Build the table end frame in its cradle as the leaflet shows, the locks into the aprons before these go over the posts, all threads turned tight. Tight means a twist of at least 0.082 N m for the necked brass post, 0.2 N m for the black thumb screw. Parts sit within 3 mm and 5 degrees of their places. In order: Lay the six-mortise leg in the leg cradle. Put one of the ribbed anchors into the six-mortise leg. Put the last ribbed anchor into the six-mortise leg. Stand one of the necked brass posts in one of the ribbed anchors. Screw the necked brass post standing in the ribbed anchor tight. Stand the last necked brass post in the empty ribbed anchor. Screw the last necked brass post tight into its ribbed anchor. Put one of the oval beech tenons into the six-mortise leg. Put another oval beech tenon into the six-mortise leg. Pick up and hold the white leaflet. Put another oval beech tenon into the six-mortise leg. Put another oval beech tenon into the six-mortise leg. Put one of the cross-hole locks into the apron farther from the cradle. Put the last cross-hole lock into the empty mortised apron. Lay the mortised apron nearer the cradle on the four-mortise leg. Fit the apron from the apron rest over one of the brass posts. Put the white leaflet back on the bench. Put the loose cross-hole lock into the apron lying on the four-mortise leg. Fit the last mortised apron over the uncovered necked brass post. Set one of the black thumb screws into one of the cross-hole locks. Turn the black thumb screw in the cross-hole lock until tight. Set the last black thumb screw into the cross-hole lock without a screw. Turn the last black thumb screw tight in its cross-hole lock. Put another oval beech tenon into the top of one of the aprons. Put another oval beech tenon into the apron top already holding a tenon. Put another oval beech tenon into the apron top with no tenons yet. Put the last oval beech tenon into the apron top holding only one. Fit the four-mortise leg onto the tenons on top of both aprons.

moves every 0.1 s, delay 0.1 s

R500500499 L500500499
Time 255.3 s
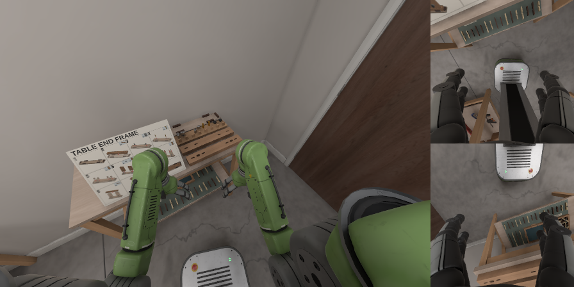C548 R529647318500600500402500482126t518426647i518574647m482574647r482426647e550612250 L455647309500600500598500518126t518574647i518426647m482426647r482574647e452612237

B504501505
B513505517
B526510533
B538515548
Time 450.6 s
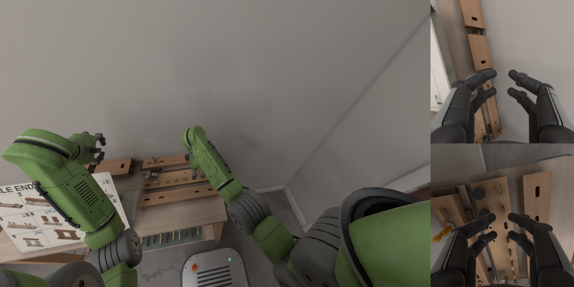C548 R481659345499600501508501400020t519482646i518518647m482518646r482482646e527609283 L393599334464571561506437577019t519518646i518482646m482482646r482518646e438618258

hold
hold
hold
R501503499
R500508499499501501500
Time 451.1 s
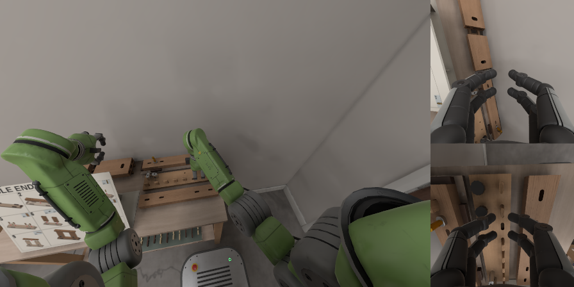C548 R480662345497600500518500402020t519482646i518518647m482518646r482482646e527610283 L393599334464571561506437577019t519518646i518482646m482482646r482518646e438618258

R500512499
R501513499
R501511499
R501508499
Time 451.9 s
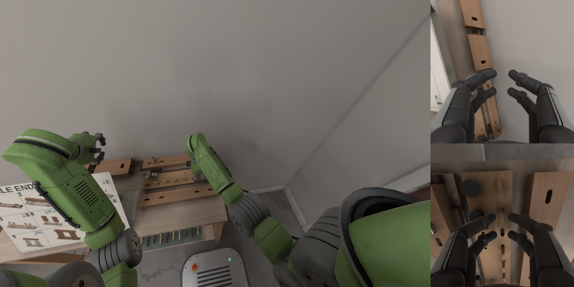C548 R480668345496600499517499401020t519482646i518518647m482518646r482482646e527613283 L393599334464571561506437577019t519518646i518482646m482482646r482518646e438618258

Rt500502500i500497500m500498500r500502500
Rt500504500i500495500m500496500r500505500
Rt500504500i500495500
Rt500504500i500495500m500496500r500505500
Rt500504500i500495500m500496500r500505500
Rt500504500i500495500m500496500r500505500
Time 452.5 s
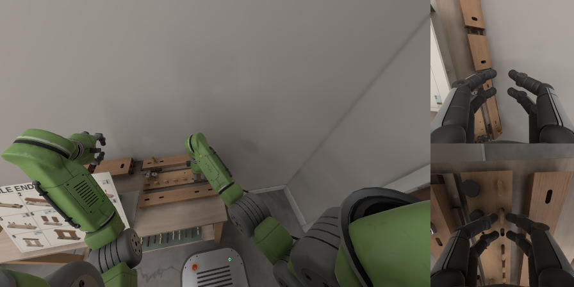C548 R480668345496600499517499401011t519486646i518513647m482514646r482487647e527613283 L393599334464571561506437577019t519518646i518482646m482482646r482518646e438618258

Rt500504500i500495500m500496500r500505500
Rt500499500i500499499m500496500r500505500
Rt500499500i500500499m500496500r500505500
R501500499m500496500
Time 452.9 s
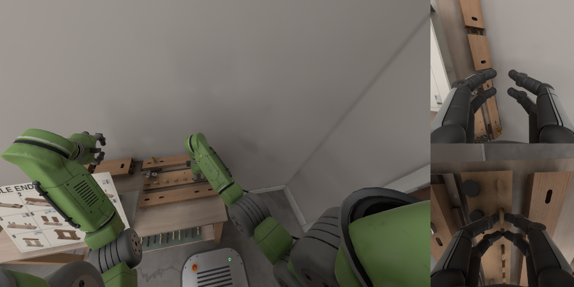C548 R480668345496600499517499401006t519489647i518510647m482510646r482492647e527613283 L393599334464571561506437577019t519518646i518482646m482482646r482518646e438618258

Rm500495500
Rt500506498i500492497m500493497r500507496
Rt500511495i500484493m500486493r500515492
Rt500515493i500479490m500481489r500521488
Rm500482490
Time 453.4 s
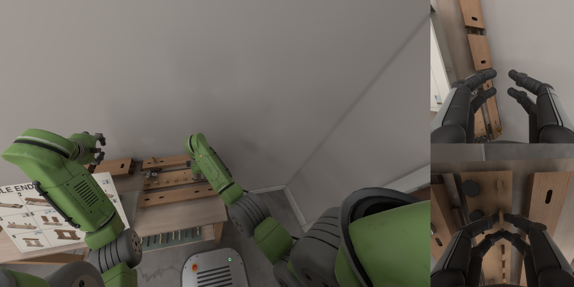C548 R480668345496600499517499401004t519489646i518509646m482506646r482495646e527613283 L393599334464571561506437577019t519518646i518482646m482482646r482518646e438618258

R501496499t500513494r500519490
R501493499
R501488499
R499484500
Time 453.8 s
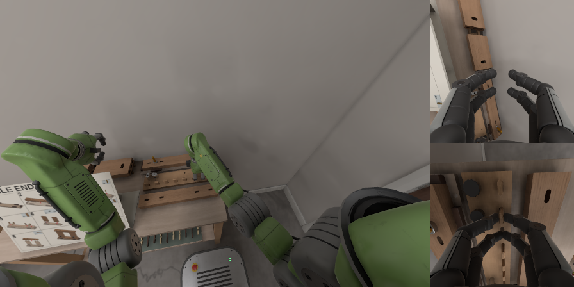C548 R480667345496600499517499401003t519490646i518508646m482506646r482495646e527613283 L393599334464571561506437577019t519518646i518482646m482482646r482518646e438618258

R491477505499499501500
R482475511497499502500
R476478525497500504500
R474484537498501505500
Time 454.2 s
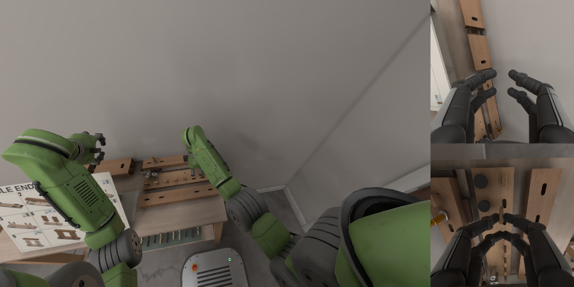C548 R476659347495600497518498402003t519490646i518508646m482506646r482495646e524608287 L393599334464571561506437577019t519518646i518482646m482482646r482518646e438618258

R473489541500497504500
R473492538502494501500
R481494535503497498500
R490496533504501496500
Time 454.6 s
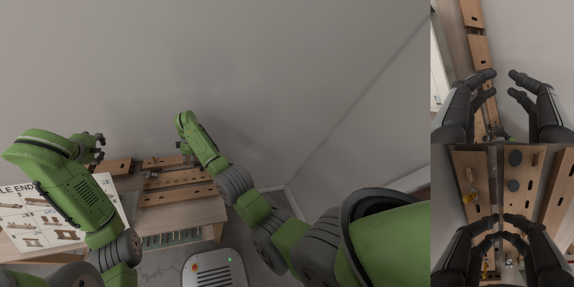C549 R465654362492599494522496402002t519490646i518508646m482506646r482495646e514599302 L393599333464571561506437577019t519518646i518482646m482482646r482518646e438618257

R499503525504504497500
R504509515503504498500
R505509506
hold
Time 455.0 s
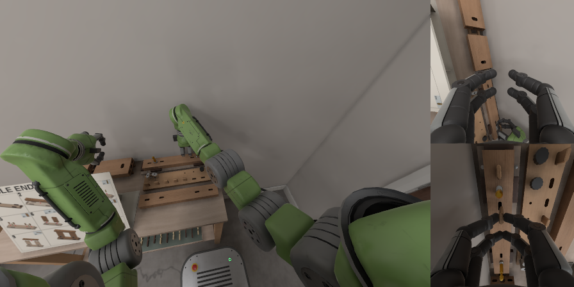C548 R463655373497600498518498402002t519490646i518508646m482506646r482495646e509593310 L393599333464571561506437577019t519518646i518482646m482482646r482518646e438618257

hold
hold
R501502499502501500500
R502504498
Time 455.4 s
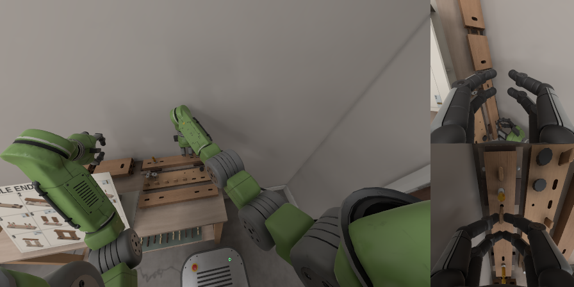C548 R463656373497600499518499402002t519490646i518508646m482506646r482495646e509594310 L393599333464571561506437577019t519518646i518482646m482482646r482518646e438618258

R502506498502501500500
R502505499
R501505499
R501505499
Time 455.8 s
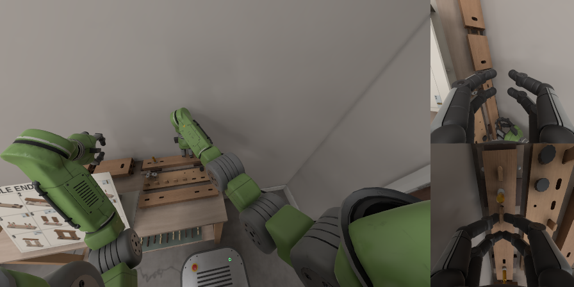C548 R463658373497600501516502401002t519490646i518508646m482506646r482495646e510596309 L393599333464571561506437577019t519518646i518482646m482482646r482518646e438618258

R501506499
R501506499
hold
R501500499
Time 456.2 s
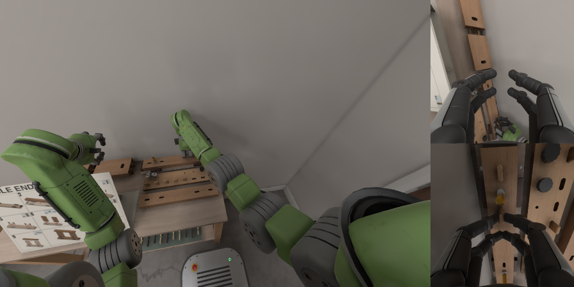C548 R463661373497600501516502401002t519490646i518508646m482506646r482495646e510597309 L393599333464571561506437577019t519518646i518482646m482482646r482518646e438618258

hold
hold
R501503499t500507498i500490496m500491496r500510496
R501507499t500501500i500499500m500499500r500501500
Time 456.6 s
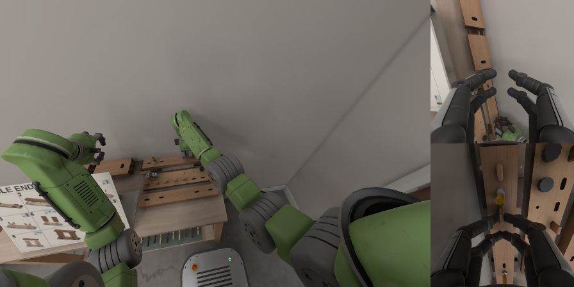C548 R463661373497600501516502401002t519490646i518508646m482506646r482495646e509597309 L393599333464571561506437577019t519518646i518482646m482482646r482518646e438618258

R502507499t500499500i500501500m500501500r500499500
Rt500499500i500502500m500501500r500499500
R502500499t500498499i500502499m500502499r500498499
R501499499t500497499i500502499m500502499r500498499
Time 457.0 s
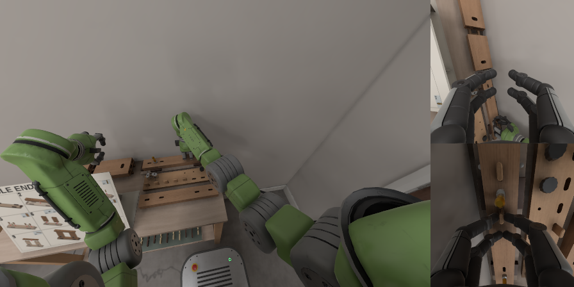C548 R463664373497600501516502401006t519488647i518510646m482508647r482493647e510599309 L393599333464571561506437577019t519518646i518482646m482482646r482518646e438618258

R501496499t500495500i500505500m500507500r500491500
R501492499m500507501
R501488499t500499501i500504501m500506501
R501485497
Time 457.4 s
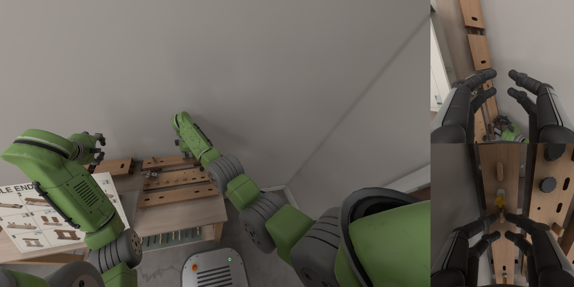C548 R463663373497600501516502401015t519483646i518514646m482513646r482487646e510598309 L393599333464571561506437577019t519518646i518482646m482482646r482518646e438618258

R501482487501502497500m500502500r500498500
R500480477501504494500i500501500r500499500
R503482471
R507485472499501499500e508501482 Le500501501
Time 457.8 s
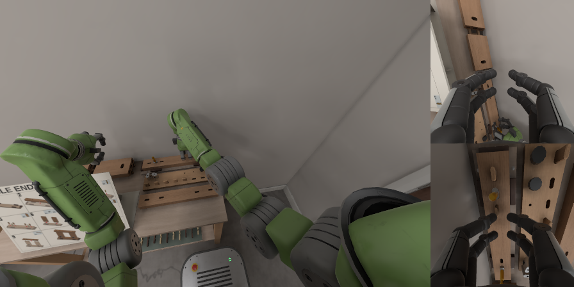C549 R463656369500600503514503401016t519484647i518516647m482516647r482484647e509597305 L393599333464571561506437577019t519518646i518482646m482482646r482518646e438618257

R508491480498498503500e511502487 Le500502501
R507495490498497505500
R505499496498497504500
hold
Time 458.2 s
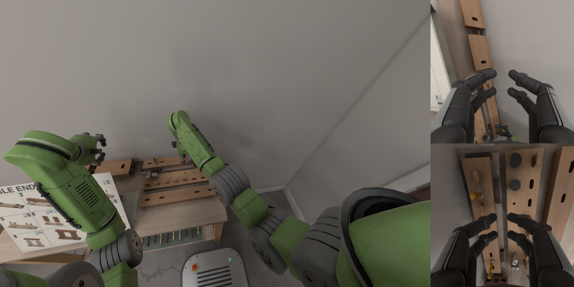C548 R465652361497600502515502401017t519484647i518516646m482516647r482484647e513600300 L393600334464571561506437577019t519518646i518482646m482482646r482518646e438619258

hold
hold
hold
hold
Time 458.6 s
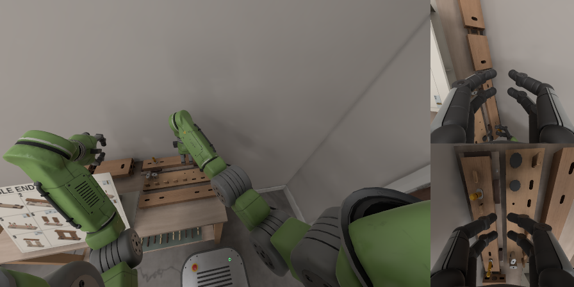C549 R465652361496600501516501401017t519484647i518516646m482516647r482484647e514600299 L393600333464571561506437577019t519518646i518482646m482482646r482518646e438619258

B496500500
B484500500
B467500500
R502497494501500500500 B453501501
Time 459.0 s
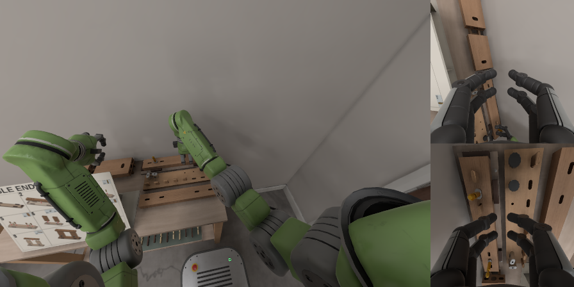C549 R465653360496600500516501401017t519484647i518516646m482516647r482484647e514600297 L393600333464571561506437578019t519518646i518482646m482482646r482518646e438619256

B448501501
B450500501
B460500500
B476500500
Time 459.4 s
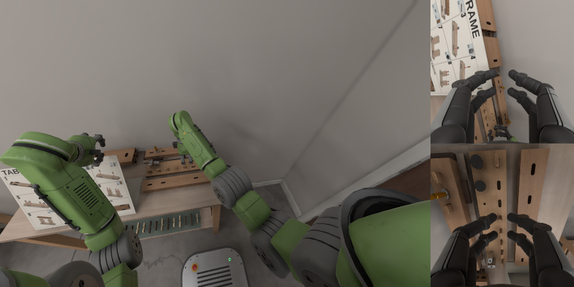C548 R465651361496600502516502401017t519484647i518516646m482516647r482484647e514600300 L393599333464570562506436577019t519518646i518482646m482482646r482518646e438619259

hold
hold
hold
hold
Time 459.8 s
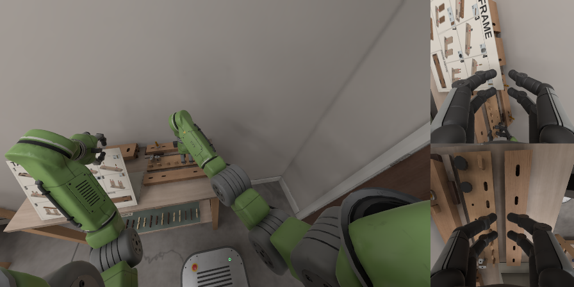C548 R465653362496600501516501401017t519484647i518516646m482516647r482484647e513600301 L392600335464571561506437577019t519518646i518482646m482482646r482518646e438619259

hold
hold
hold
hold
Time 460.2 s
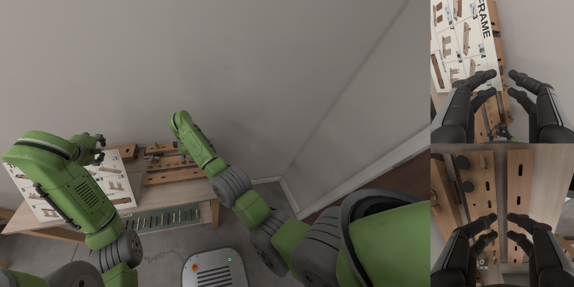C548 R465652361496600501516502401017t519484647i518516646m482516647r482484647e514600299 L393600333464571561506437577019t519518646i518482646m482482646r482518646e438619258

hold
hold
L491492503497498504500t500504500i500496500m500497500r500503500
L478485505492497508500t500509500i500490500m500491500r500509500
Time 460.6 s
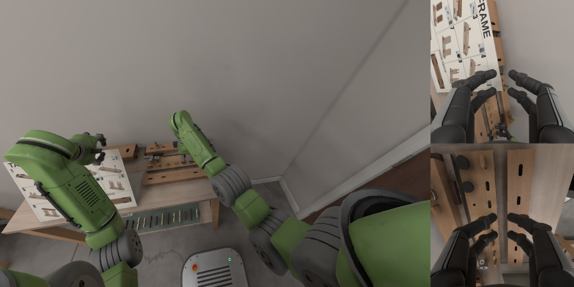C549 R465653361496600501516501401017t519484647i518516646m482516647r482484647e514600299 L393600334464571561506437577019t519518646i518482646m482482646r482518646e438619257

L461487510485496513500t500509500i500490500m500491500r500509500
L448496513478496516500
L441503512471495517500t500503500
L441507508467495515500
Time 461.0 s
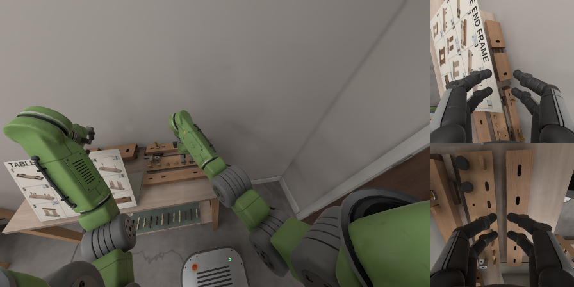C548 R465652361496600501516502401017t519484647i518516646m482516647r482484647e514600300 L377597338451575544511455589038t519527646i518473646m482474646r482526646e433609268

L447509503463496513500
L456511499462497510500
L472514496470499506500
L486515495481500503500
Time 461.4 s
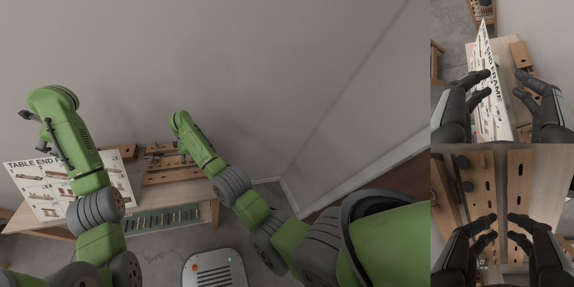C549 R465653361496600501516502401017t519484647i518516646m482516647r482484647e514600298 L354601338437577501509506599040t519528646i518472646m482473646r482527646e426595281

L495511496491500501500
hold
hold
hold
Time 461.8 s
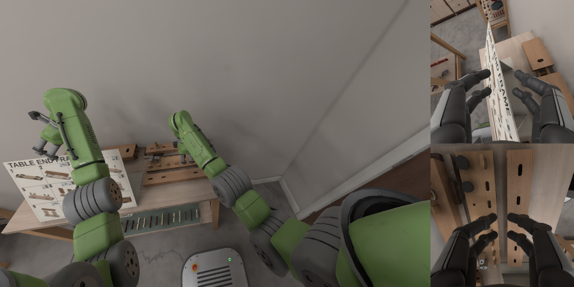C549 R465652361496600501516502401017t519484647i518516646m482516647r482484647e514600299 L350605336436575487508524597040t519528646i518472646m482473646r482527646e424593284

L500507498
L499516496500499501500
L499524494
L499527493500499500500
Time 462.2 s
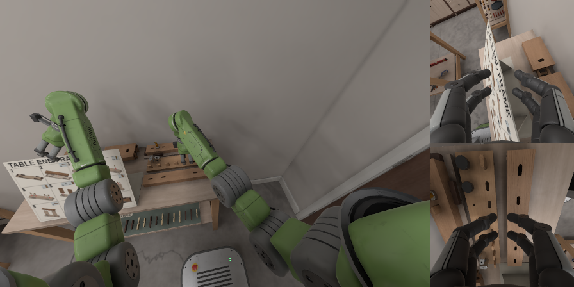C549 R465652361496600501516501401017t519484647i518516646m482516647r482484647e514600299 L349609336435575487508524597040t519528646i518472646m482473646r482527646e425595283

L501523493500499500500
L502516495
L502508497
hold
